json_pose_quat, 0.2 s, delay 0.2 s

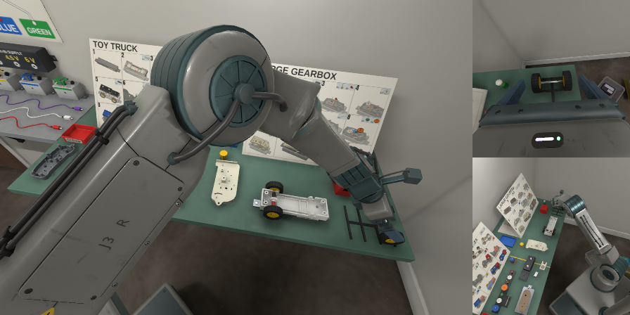R 723 -265 73, 40 -62 -67, -84 -55 0, 110. Camera 266 -129 550, 51 42 -75, 67 -74 5
{"arm": {"position": [0.723, -0.265, 0.073], "rotation": [0.195, 0.804, -0.434, 0.357], "gripper": 0.110}}

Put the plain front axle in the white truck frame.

{"arm": {"position": [0.730, -0.273, 0.050]}}
